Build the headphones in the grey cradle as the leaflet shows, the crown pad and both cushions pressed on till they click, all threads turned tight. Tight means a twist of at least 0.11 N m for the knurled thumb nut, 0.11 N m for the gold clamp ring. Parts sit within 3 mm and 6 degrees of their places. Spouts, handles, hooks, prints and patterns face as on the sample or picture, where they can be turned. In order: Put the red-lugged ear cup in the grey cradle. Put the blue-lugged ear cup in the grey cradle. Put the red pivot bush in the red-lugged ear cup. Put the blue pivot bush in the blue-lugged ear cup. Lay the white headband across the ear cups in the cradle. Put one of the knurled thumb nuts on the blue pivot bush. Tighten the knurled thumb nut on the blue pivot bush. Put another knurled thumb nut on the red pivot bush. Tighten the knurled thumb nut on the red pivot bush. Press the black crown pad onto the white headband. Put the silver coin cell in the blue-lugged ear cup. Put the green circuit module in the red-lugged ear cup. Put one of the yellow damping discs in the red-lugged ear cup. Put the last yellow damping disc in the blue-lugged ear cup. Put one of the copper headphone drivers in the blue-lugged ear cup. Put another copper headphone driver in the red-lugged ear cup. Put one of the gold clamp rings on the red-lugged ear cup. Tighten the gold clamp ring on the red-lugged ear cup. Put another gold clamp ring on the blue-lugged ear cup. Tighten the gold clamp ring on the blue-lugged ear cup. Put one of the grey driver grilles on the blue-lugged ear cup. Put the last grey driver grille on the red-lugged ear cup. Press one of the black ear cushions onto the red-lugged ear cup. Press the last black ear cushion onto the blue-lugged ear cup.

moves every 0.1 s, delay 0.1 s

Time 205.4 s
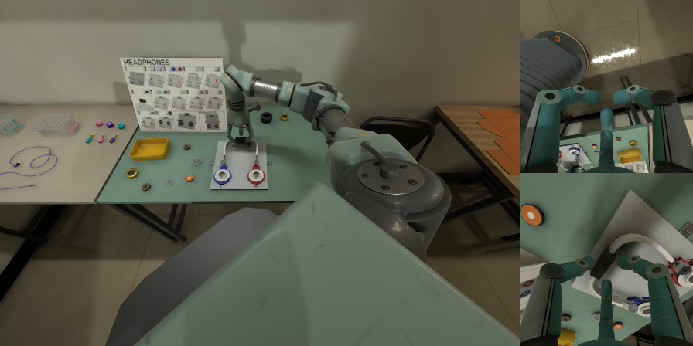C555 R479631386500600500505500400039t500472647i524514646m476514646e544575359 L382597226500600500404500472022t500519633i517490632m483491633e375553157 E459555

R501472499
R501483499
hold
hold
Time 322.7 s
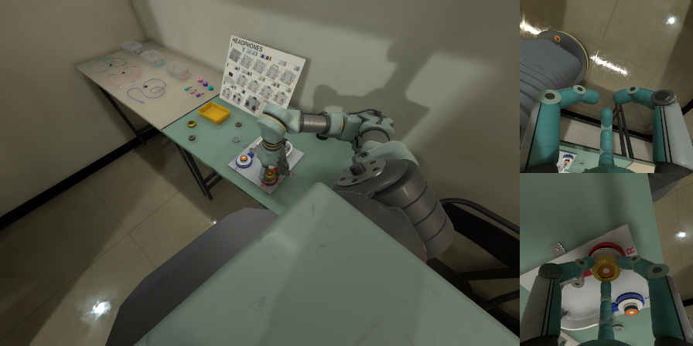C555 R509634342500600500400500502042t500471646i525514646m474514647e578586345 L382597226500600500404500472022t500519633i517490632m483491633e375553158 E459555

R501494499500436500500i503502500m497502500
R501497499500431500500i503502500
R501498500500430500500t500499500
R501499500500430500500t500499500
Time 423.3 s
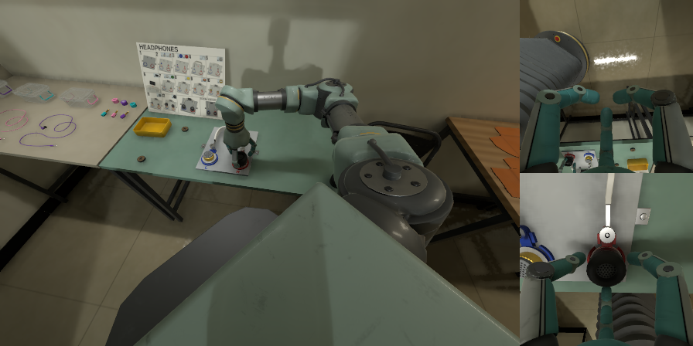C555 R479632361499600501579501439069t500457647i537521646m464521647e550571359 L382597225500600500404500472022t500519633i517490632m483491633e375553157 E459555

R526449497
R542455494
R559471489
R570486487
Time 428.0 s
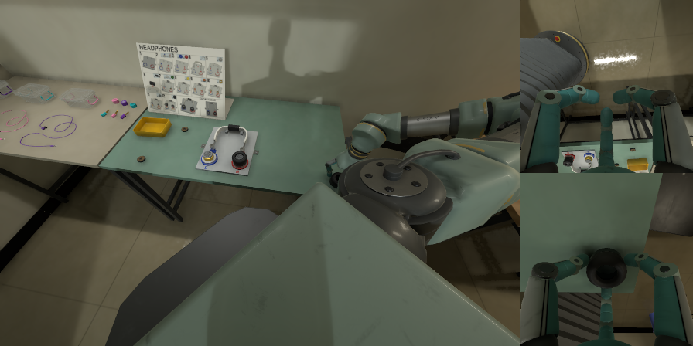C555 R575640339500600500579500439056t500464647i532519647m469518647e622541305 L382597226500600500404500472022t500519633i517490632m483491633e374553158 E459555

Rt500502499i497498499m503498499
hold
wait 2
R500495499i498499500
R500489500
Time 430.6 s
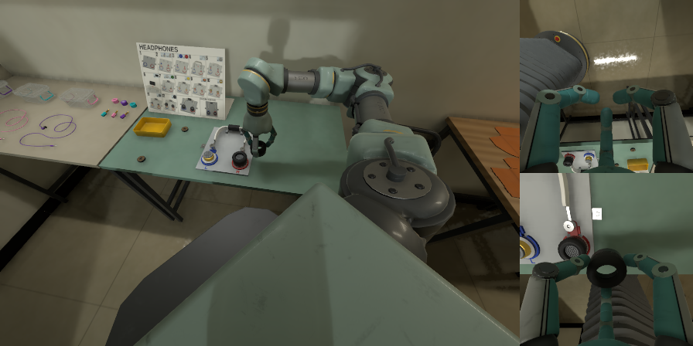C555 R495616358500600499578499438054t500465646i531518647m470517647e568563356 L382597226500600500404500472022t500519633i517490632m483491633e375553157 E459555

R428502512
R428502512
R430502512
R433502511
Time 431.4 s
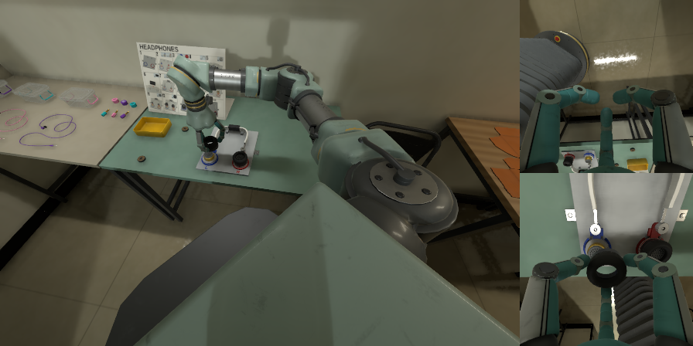C555 R451618365501600499578499437054t500465646i531518647m470517647e523564360 L383597225500600500404500472022t500519633i517490632m483491633e376553157 E459555

R491499500
hold
hold
hold
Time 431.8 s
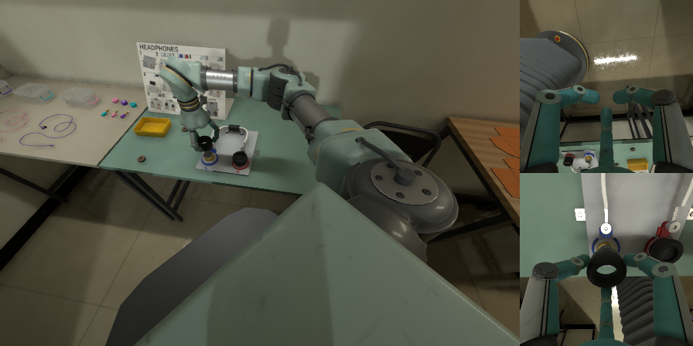C555 R447618366500600500577500437054t500465646i531518647m470517647e517564359 L383597225500600500404500472022t500519633i517490632m483491633e375553157 E459555

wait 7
R501509499
R501519499
R501528498
R501528499
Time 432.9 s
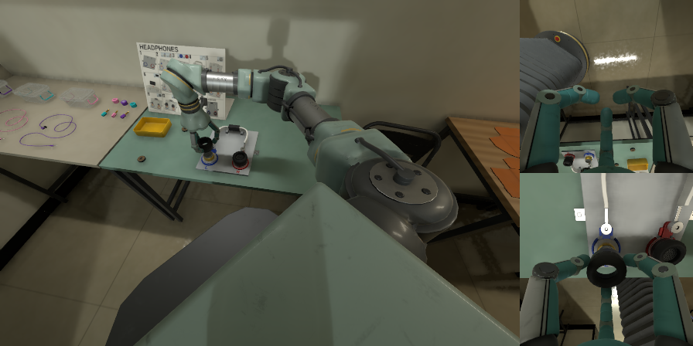C555 R447621365500600500578500437054t500465646i531518647m471517647e517566359 L383597225500600500404500472022t500519633i517490632m483491633e375553157 E459555

R501523499
R501514500
R501508500
R501505500
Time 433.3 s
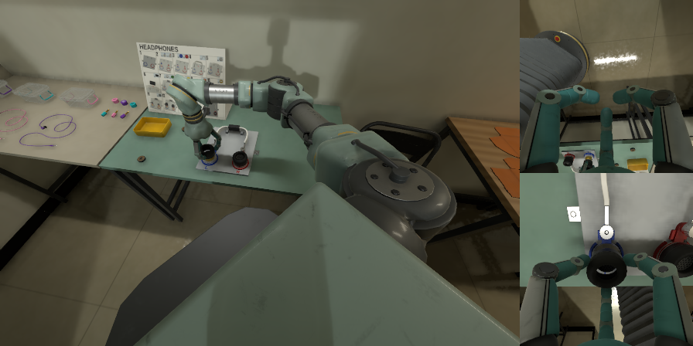C555 R447629365500600500578500437054t500465646i531518647m470517647e517571358 L383597225500600500404500472022t500519633i517490632m483491633e375553157 E459555

R502506499
R502507499
R502508499
R501508500
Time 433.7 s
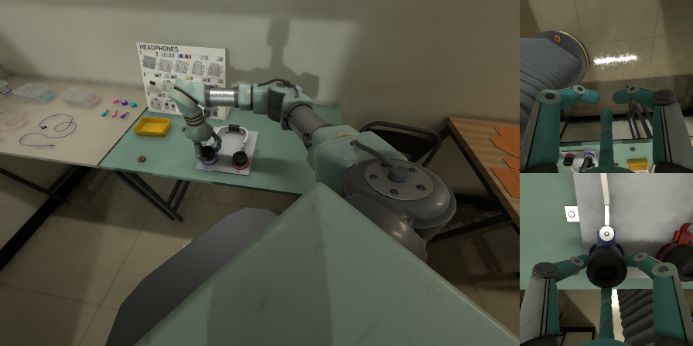C555 R447632365500600500578500437055t500465646i531518647m470517647e517572357 L383597225500600500404500472022t500519633i517490632m483491633e375553157 E459555

R501506500
hold
hold
hold
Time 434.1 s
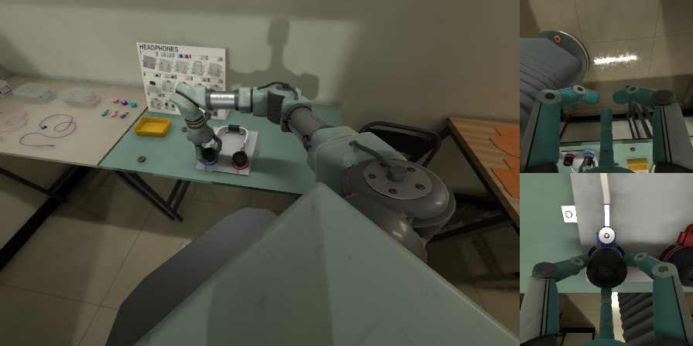C555 R447634365500600500577500437055t500465646i531518647m470517647e517574357 L383597225500600500404500472022t500519633i517490632m483491633e375553157 E459555

Rt500511497i486493495m513492495
Rt500523491i471484486m528484486
R501501500t500535483i459477473m541476473
R501501500t500536482i458476471m542475471
R501503500
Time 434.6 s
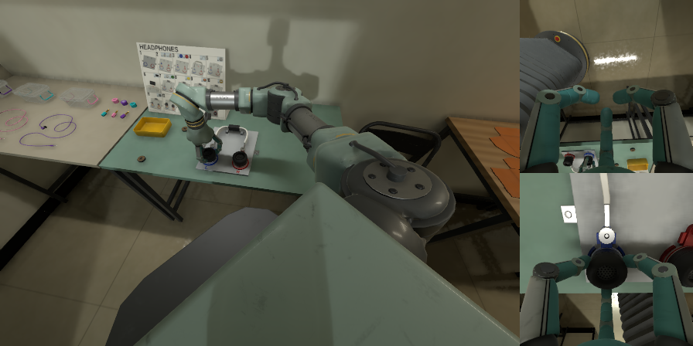C555 R447635365500600500577500437050t500467645i529517645m472517646e517574357 L383597225500600500404500472022t500519633i517490632m483491633e375553157 E459555

R502504499
R502506499
R502508499
R502511500
R502512500
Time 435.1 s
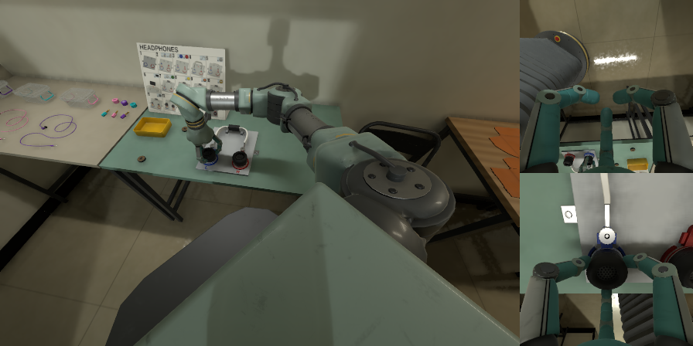C555 R446635366499600500577501437050t500468645i529517645m472517645e517574357 L382597226500600500404500472022t500519633i517490632m483491633e375553158 E459555

R502514500
R502516499
hold
hold
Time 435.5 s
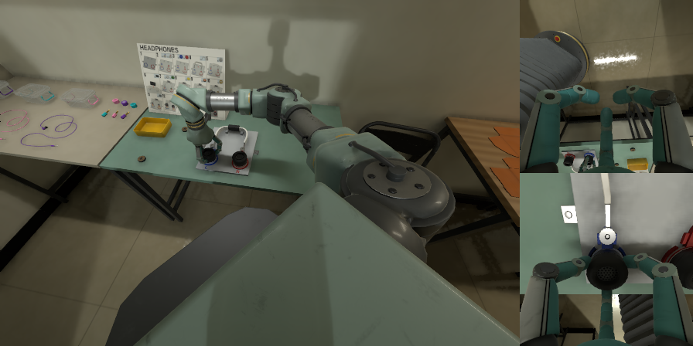C555 R446636366499600500577501437050t500468645i529518645m472517645e516575358 L382597226500600500404500472022t500519633i517490632m483491633e375553159 E459555

hold
R503510500
R503505500
R502501500
R502498500
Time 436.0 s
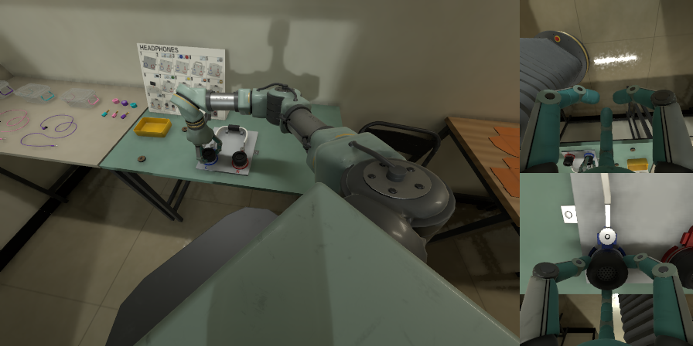C555 R446635366500600500577500437050t500468645i529518645m472517645e516575357 L382597226500600500404500472022t500519633i517490632m483491633e375553159 E459555

hold
hold
hold
Rt500519493i477486490m524486489
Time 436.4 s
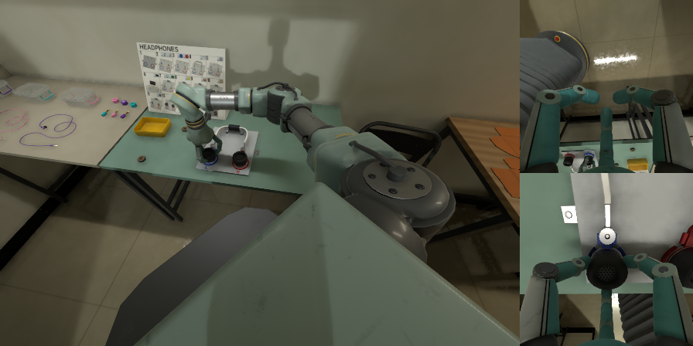C555 R447635365500600500577500437050t500468645i529517645m472517645e517574357 L383597226500600500404500472022t500519633i517490632m483491633e375553157 E459555

Rt500501500i499500500m501500500
Rt500499500i501501500m499501500
Rt500498500i502501500m498501500
Rt500497500i502501500m498501500
Rt500495500i504502500m495503500
Rt500494501i504502501m494503501
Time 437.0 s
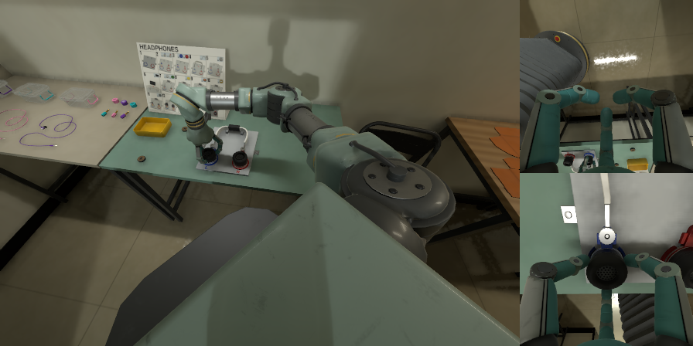C555 R447635365500600500577500437057t500464645i532519645m469519646e517574357 L383597225500600500404500472022t500519633i517490632m483491633e375553157 E459555

hold
hold
Rm499500500
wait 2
R501488500e497498500
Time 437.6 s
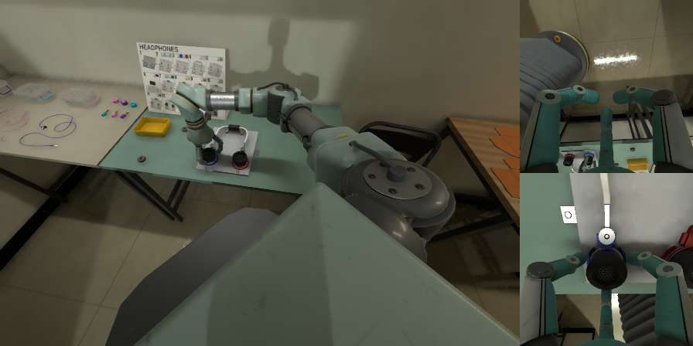C555 R447635365500600500577500437067t500459646i536521646m464521647e517574357 L383597225500600500404500472022t500519633i517490632m483491633e375553157 E459555

R502477500
R503459499
R506448499
R516441496
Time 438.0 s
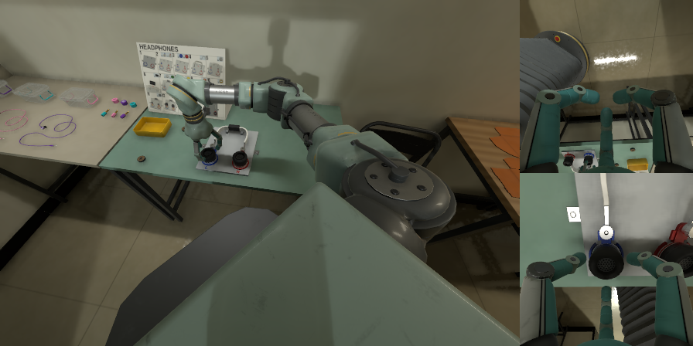C555 R447627365500600500577500437067t500459646i536521646m464521647e517571357 L383597225500600500404500472022t500519633i517490632m483491633e375553157 E459555

R528443493
R546452489
R561463486
R573474483
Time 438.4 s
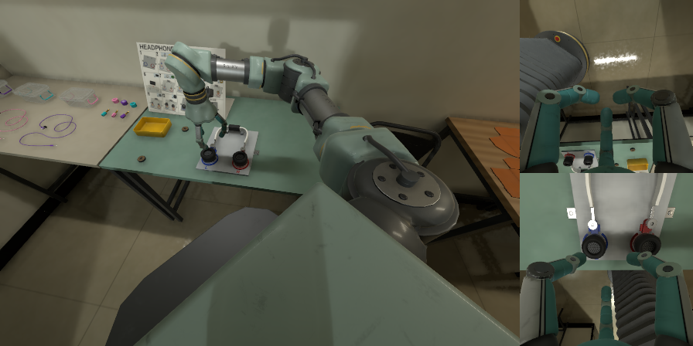C555 R457609363500600500578501437067t500459646i536521646m464521647e525560361 L383597225500600500404500472022t500519633i517490632m483491633e376553157 E459555

R578482481
R579486481
R579488481
R578488481
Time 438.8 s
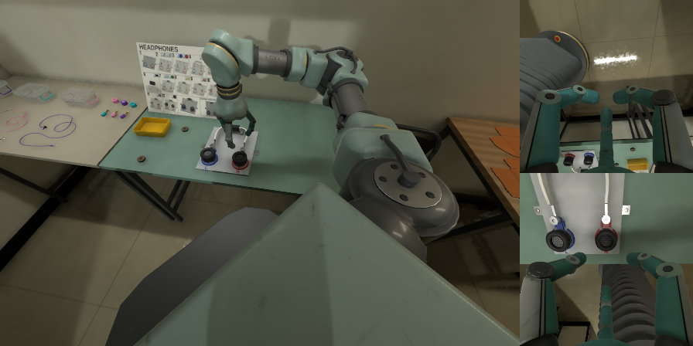C555 R482602357499600501577501437067t500459646i536521646m464521647e549556361 L382597225500600500404500472022t500519633i517490632m483491633e375553157 E459555

R578488480
R574488481
R569489483
R554491486
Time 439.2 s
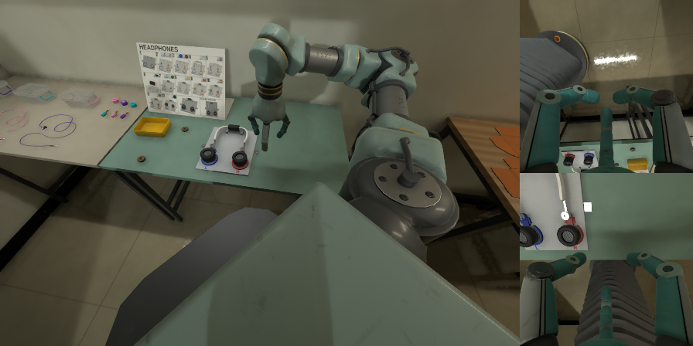C555 R508598351499600500577501437067t500459646i536521646m464521647e575553355 L382597226500600500404500472022t500519633i517490632m483491633e375553157 E459555

R539493490
R521496494
hold
hold
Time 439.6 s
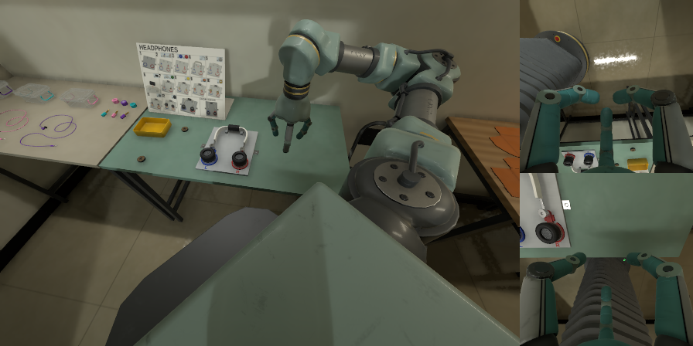C555 R521597348500600500577500437067t500459646i536521646m464521647e589551346 L382597226500600500404500472022t500519633i517490632m483491633e374553158 E459555

hold
hold
hold
hold
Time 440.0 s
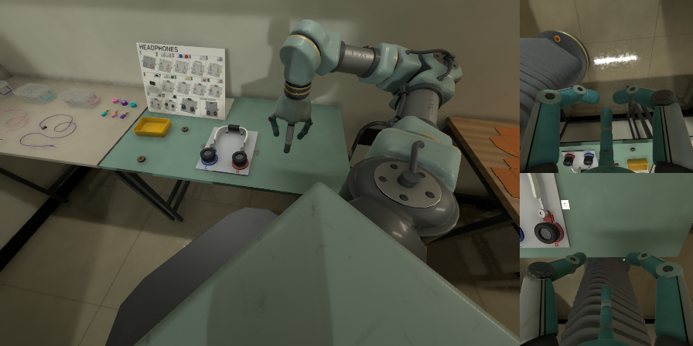C555 R521597348500600500577500437067t500459646i536521646m464521647e590551346 L382597226500600500404500472022t500519633i517490632m483491633e375553158 E459555

hold
hold
hold
hold
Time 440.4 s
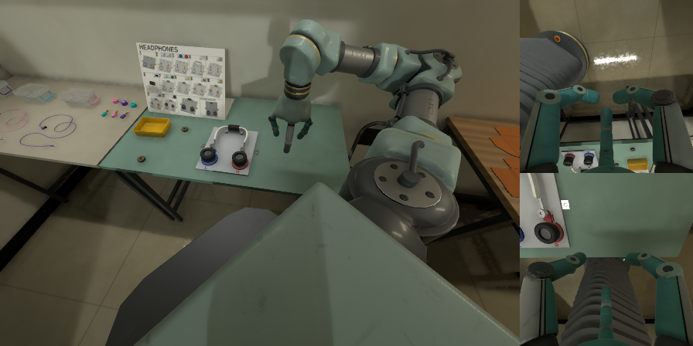C555 R521597348500600500577500437067t500459646i536521646m464521647e590551346 L382597226500600500404500472022t500519633i517490632m483491633e375553158 E459555

hold
hold
hold
hold
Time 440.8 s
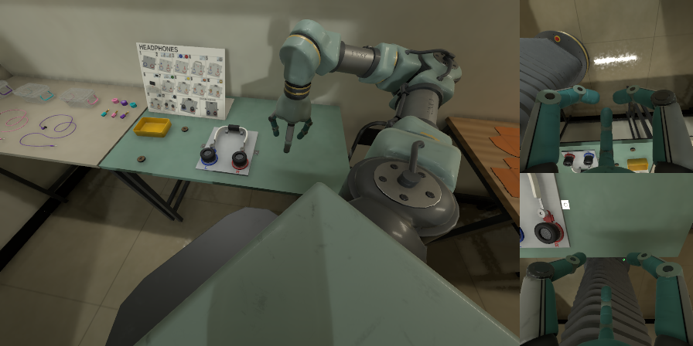C555 R521597348500600500577500437067t500459646i536521646m464521647e590551346 L382597226500600500404500472022t500519633i517490632m483491633e375553158 E459555

done
